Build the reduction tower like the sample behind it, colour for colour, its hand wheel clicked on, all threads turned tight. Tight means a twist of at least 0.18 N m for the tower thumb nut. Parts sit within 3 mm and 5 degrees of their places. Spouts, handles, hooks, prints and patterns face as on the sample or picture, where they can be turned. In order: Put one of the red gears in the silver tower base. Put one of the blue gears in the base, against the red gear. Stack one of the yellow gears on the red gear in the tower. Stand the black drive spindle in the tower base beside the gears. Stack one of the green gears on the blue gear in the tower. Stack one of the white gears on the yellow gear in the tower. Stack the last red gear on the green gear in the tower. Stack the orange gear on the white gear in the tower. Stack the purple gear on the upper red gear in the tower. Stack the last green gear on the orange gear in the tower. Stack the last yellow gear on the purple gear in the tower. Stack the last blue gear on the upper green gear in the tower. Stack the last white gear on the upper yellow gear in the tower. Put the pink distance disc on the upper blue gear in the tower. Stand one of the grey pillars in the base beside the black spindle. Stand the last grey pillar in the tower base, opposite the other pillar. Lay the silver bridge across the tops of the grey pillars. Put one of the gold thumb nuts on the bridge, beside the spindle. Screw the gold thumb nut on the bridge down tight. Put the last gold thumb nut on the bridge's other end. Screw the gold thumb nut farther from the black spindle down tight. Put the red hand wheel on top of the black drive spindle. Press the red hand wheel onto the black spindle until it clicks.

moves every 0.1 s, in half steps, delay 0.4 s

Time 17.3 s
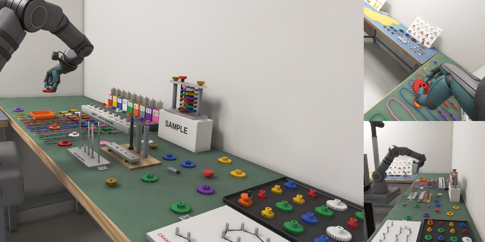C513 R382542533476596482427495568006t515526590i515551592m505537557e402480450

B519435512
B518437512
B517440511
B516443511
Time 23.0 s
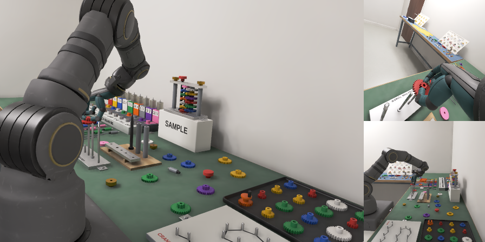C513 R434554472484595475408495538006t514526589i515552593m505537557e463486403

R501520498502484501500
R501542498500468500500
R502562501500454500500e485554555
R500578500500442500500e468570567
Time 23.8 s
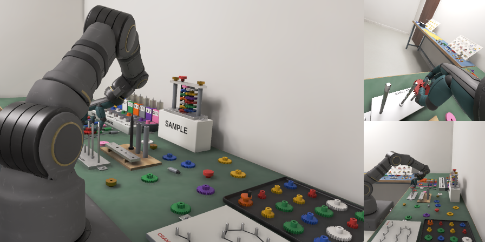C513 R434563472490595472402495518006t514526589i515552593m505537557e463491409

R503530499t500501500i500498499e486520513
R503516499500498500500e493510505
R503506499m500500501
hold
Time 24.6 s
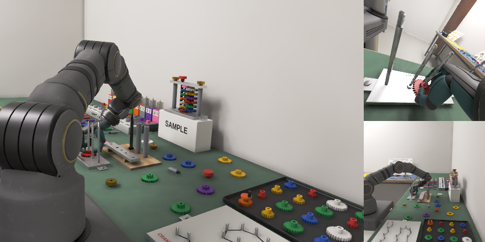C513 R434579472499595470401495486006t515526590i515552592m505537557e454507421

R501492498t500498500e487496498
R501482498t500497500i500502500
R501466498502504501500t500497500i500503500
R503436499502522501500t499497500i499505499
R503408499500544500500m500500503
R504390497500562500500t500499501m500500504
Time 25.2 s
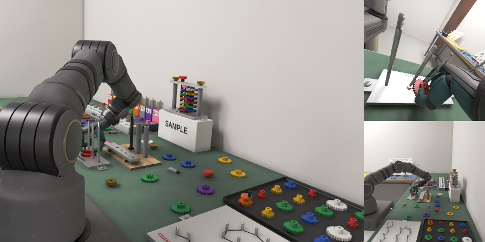C513 R434578472499595470401495486008t515524590i515553592m505537557e453507421

R505386498500568500500t500499501m500500504
R518400500500564500500i500501500
R531422505499554502500t500499500m500500502
R557460511500550500500
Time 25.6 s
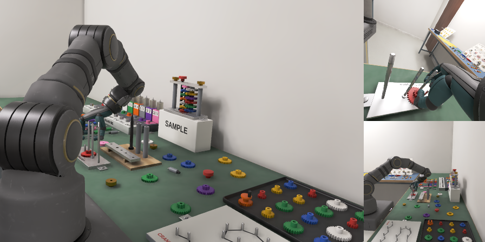C513 R434566473494596471400495503013t514521590i514558591m505536558e453499417

R576490514502548501500
R574506513502540501500
R558508509502528501500
R531506505501516498500
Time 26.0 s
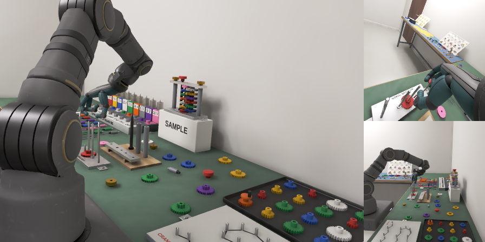C513 R437549473484596475408495540015t514520590i514559591m505536562e453485405

hold
R503500499
hold
hold
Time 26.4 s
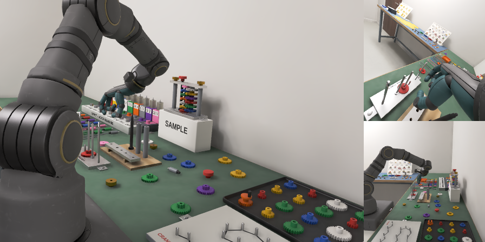C513 R449550476479596481420494560015t514520590i514559591m505536562e456483402

B499498501
B498492503
B497488504
B498491503
hold
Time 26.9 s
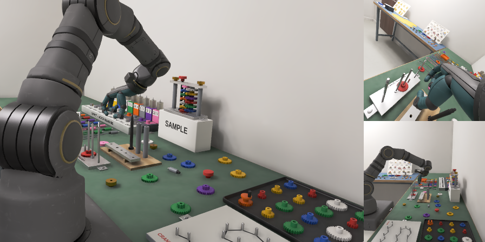C513 R450550476479596481421495561015t514520590i514559591m505536562e456483401

hold
hold
hold
R515496501500506500500
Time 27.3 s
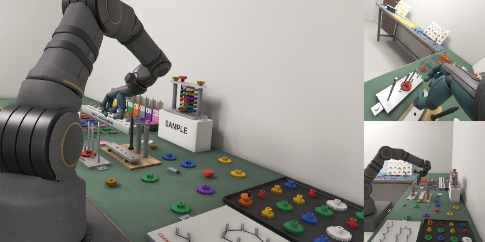C513 R450550472479596481421495561015t514520590i514559591m505536562e457482398

R536494505500512500500
R570492514500526500500
R603496520503538499500
R629506524503548499500
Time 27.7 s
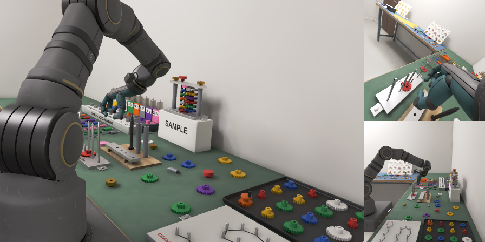C513 R450550473479596481421495560015t514520590i514559591m505536562e457483398

R644520527503554499500
R644542527501556498500
R635558527501554498500
R609572521501550498500
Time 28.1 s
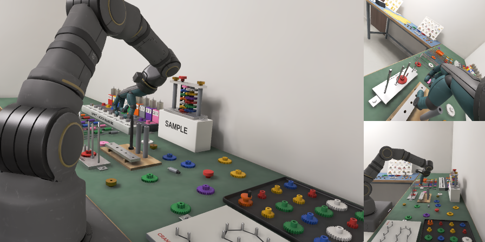C513 R460550475477596484430495571015t514520590i514559591m505536562e460483398

R582580516501544498500
R549580510501538498500
R525572504501532498500
R509552500501522498500
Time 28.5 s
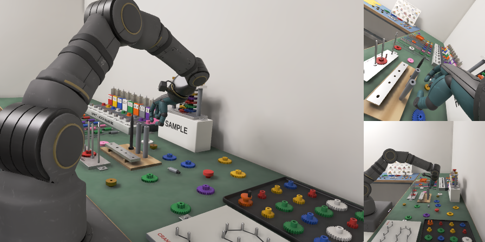C513 R485556480474596493457495590015t514520590i514559591m505536562e467488402

R501530498501514498500
R501514498
R501506498
hold
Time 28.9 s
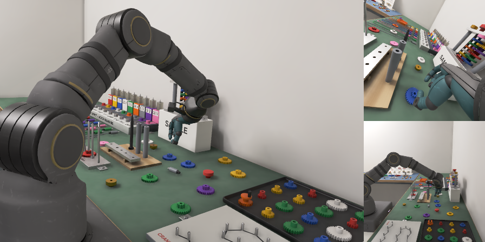C513 R496570483473596500480495598015t514520590i514559591m505536562e471493405

hold
hold
hold
hold
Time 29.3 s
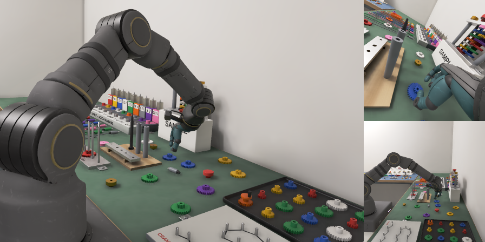C513 R496574483474597502486495599015t514520590i514559591m505536562e470493405

R497506501500494500500
R494514503500486500500
R493524505500480500500
R493530505500478500500t500503500i500497500
R496530503500484500500t501505500i501495500
R498526499
R501516498i500495500
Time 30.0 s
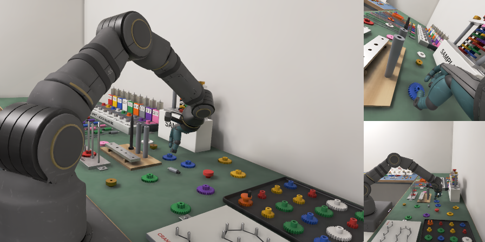C513 R496575483474597501483495598015t514520590i514559591m505536562e471494406

Ri500495500
Rt499501500i500495500
Rt499502501i500501500
Rt499499500i500498499
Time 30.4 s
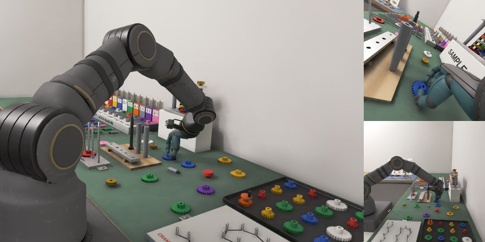C513 R495581484474597498473495596009t515524590i515555591m505536562e473499408

Rt500501500i501496498m500500498
Rt500501499i501495497m500500497
Rt500503500i501495498
Rm500500497
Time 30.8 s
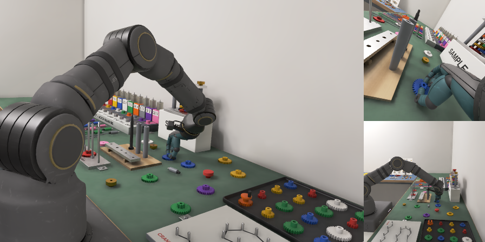C513 R495581484474597498473495596006t515526590i515552592m505536562e473499408

Rt500503500
R499504497m500500497e483504511
Re463512524
Re449522532
Rm500500497e446530535
Re443538536
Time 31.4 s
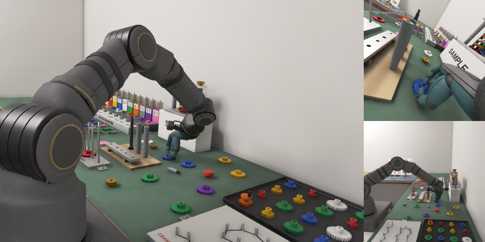C513 R495581484474597498473495596006t515526590i515551591m506537558e473500408

Re444544534
Re447552533
Rm500501499e449560532
Re453568530
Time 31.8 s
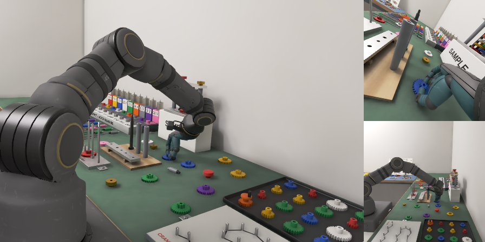C513 R495581484474597498473495596005t515526589i515551592m506537556e466503413

Re458574525
Re463578519
Re468586515
Re475590509
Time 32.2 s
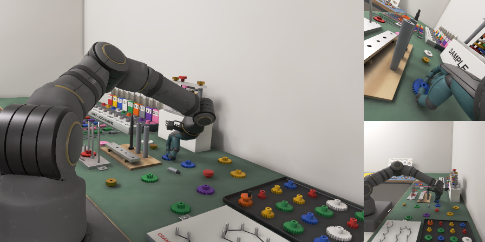C513 R495581484474597498473495596006t515526589i515551592m506537554e456511419

R502504501
hold
hold
R501498498
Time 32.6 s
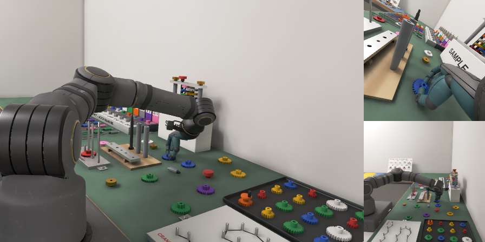C513 R495581484474597498473495596006t515526589i515551592m506538553e450524423

R501488498
R501468498
R501444498
R499418497i500497499
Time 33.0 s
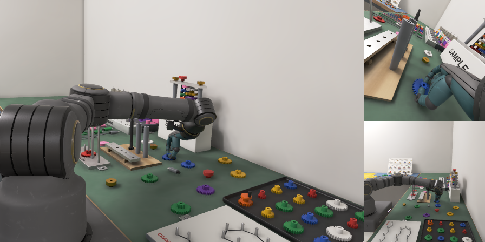C513 R495581484474597498473495596006t515526589i515551592m506538553e448532424

R496396498t500502499i500498499m500500501e501530503
R489392494500506500500t500501499m500500502e492552503
R473404491500516500500m500499503e472538501
R457424487502528501500t500502499
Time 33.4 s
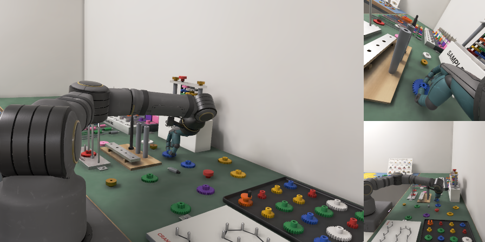C513 R495577484474597498473495596006t515525590i515551591m506538553e448529423

R447442481502538501500m500500501
R427460476499546502500t501503499i501497499
R407466470499556502500i501496499m500501499
R390472465500564500500i501496498m500501498e352534439
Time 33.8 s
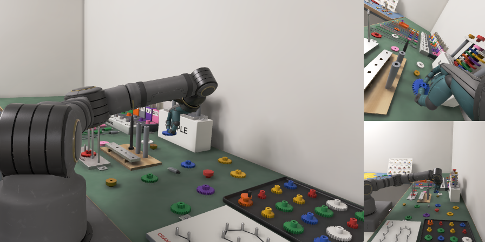C513 R493559483475597499477495597006t515525590i515551592m506537555e446533424

R381478461500570500500e354552417
R379488460500572500500t500505498i500495498m500500498e366566399
R383496461500574500500e392572392
R409502471500558500500e433566416
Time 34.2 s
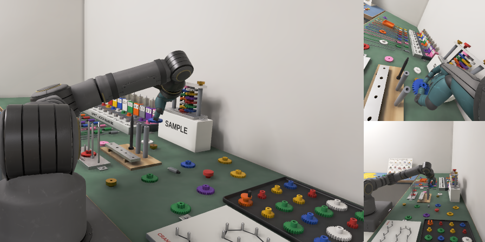C513 R480550480475597506505495600006t515525590i515551592m506537556e427533420

R450500483e469544452
R485500494
R500500500499502502500
Rt500503499i500497499
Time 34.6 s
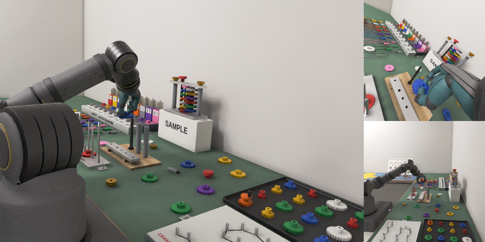C513 R459548473480597517548494588006t515526590i515551592m506538553e402544403

Rt500502499m500500502
Rm500499503
hold
R503494499
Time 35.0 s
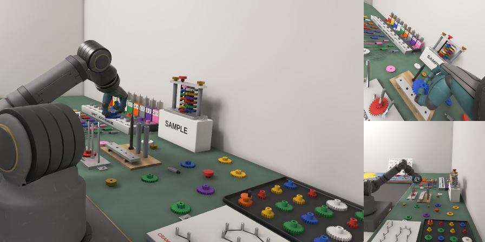C513 R452548471483597520560494580006t515526590i515551592m506538553e399549397

R503486499
R503470499
R503454499e495456506
R503440499e491434504
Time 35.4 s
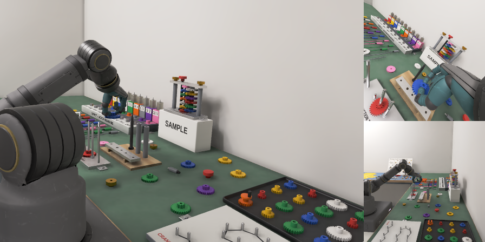C513 R452548472483597519560495580006t515526590i515551592m506537556e399549397

R503434499e492430503
R503442499e496444503
R503458499e499460502
R503476499e497478501
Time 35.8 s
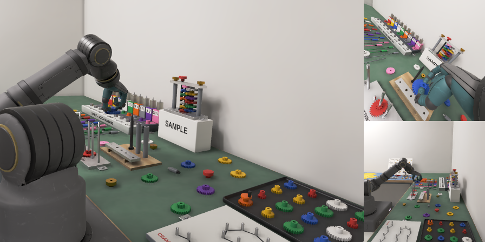C513 R452543472483597519560495580006t515526590i515551592m506537556e399545398

Re497490496
R503496499
hold
hold
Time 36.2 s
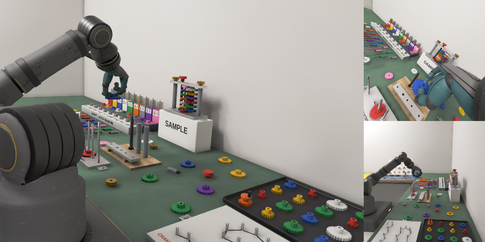C513 R452533471483597519560495580006t515526590i515551592m506537556e398535399

hold
hold
hold
hold
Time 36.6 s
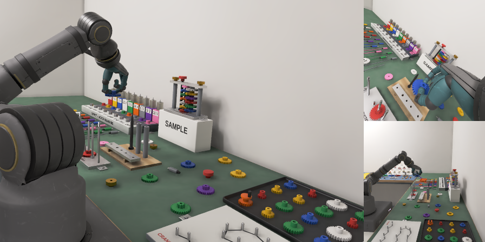C513 R452532471483597519560495580006t515526590i515551592m506537556e397533399

hold
R511500501500496500500
R521500502500490500500
R542498506500480500500
R558498510500470500500
R575498512500462500500
R583500514502458501500e571450555
R587498514502456501500e585454558
R587500514500456500500
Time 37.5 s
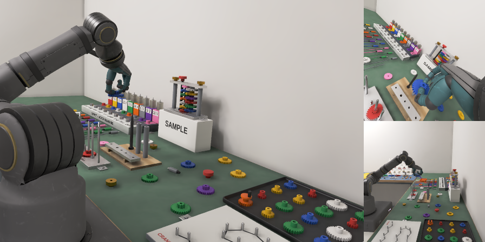C513 R455532472482597518555495583006t515526590i515551592m506537556e399531401

R584498512500458500500
R576500510500462500500
R557498507502470501500e569462518
R538498504503480499500e546466506
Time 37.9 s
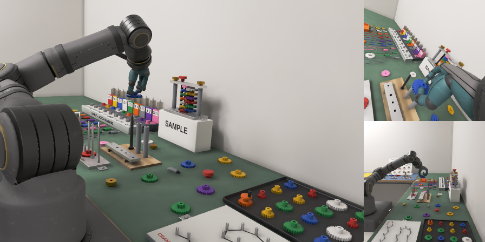C513 R469532474478597513533495594006t515526590i515551592m506537556e411522410

Rt501503499m500500501
hold
R503500499500500500500t500502500
R503500499
